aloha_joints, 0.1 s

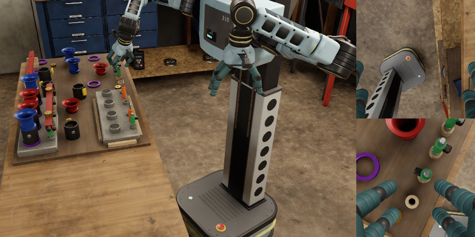R joints 108 83 -121 133 -115 97 45, 354 -388 962, 4 -42 -90, -99 -11 0, 40, tips 19 -28 131, 19 28 131, -19 28 131, -19 -28 131. L joints 129 82 -99 117 -70 114 9, 354 353 1170, 0 0 -100, 87 -50 0, 112, tips 19 66 131, 19 -66 131, -19 -66 131, -19 66 131. Torso joints 733. Base. Camera 1055 1071 1702, -48 -69 -54, -82 57 1
[2.257, 1.438, -1.722, 2.049, -1.227, 1.988, 0.157, 1.00, 0.019, 0.066, 0.131, 0.019, -0.066, 0.131, -0.019, -0.066, 0.131, -0.019, 0.066, 0.131, 1.879, 1.445, -2.108, 2.318, -2.014, 1.686, 0.778, 0.36, 0.019, -0.028, 0.131, 0.019, 0.028, 0.131, -0.019, 0.028, 0.131, -0.019, -0.028, 0.131, 0.733, 0.000, 0.000, 0.000]

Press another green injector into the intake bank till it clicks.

[2.255, 1.435, -1.723, 2.046, -1.229, 1.986, 0.156, 1.00, 0.019, 0.066, 0.131, 0.019, -0.066, 0.131, -0.019, -0.066, 0.131, -0.019, 0.066, 0.131, 1.941, 1.693, -2.031, 2.279, -1.817, 1.577, 0.270, 0.30, 0.019, -0.025, 0.131, 0.019, 0.025, 0.131, -0.019, 0.026, 0.131, -0.019, -0.026, 0.131, 0.733, 0.000, 0.000, 0.000]
